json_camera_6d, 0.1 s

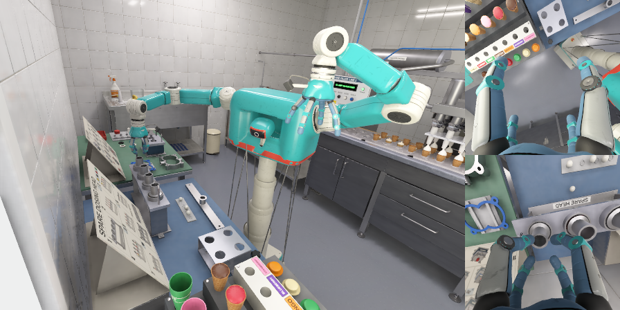R -458 -23 1147, -8 92 38, -40 32 -86, 39, tips 0 -26 123, 26 0 123, 0 26 123, -26 0 123. L 224 -83 660, -8 92 39, -77 -31 56, 126, tips 0 73 123, 73 0 123, 0 -73 123, -73 0 123. Base. Camera 736, 8 -92 -39
{"right": {"position": [-0.458, -0.023, 1.147], "rotation": [0.913, 0.222, -0.343, -0.400, 0.316, -0.860], "gripper": 0.039, "thumb": [0.000, -0.026, 0.123], "index": [0.026, 0.000, 0.123], "middle": [0.000, 0.026, 0.123], "ring": [-0.026, 0.000, 0.123]}, "left": {"position": [0.224, -0.083, 0.660], "rotation": [-0.629, 0.260, -0.733, -0.773, -0.306, 0.555], "gripper": 0.126, "thumb": [0.000, 0.073, 0.123], "index": [0.073, 0.000, 0.123], "middle": [0.000, -0.073, 0.123], "ring": [-0.073, 0.000, 0.123]}, "base": [0.000, 0.000, 0.000]}

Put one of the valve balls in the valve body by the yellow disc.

{"right": {"position": [-0.426, -0.030, 1.127], "rotation": [0.913, 0.222, -0.343, -0.401, 0.318, -0.859], "gripper": 0.039, "thumb": [0.000, -0.026, 0.123], "index": [0.026, 0.000, 0.124], "middle": [0.000, 0.026, 0.123], "ring": [-0.025, 0.000, 0.123]}, "left": {"position": [0.225, -0.083, 0.660], "rotation": [-0.629, 0.259, -0.733, -0.773, -0.307, 0.555], "gripper": 0.126, "thumb": [0.000, 0.073, 0.123], "index": [0.073, 0.000, 0.123], "middle": [0.000, -0.073, 0.123], "ring": [-0.073, 0.000, 0.123]}, "base": [0.000, 0.000, 0.000]}
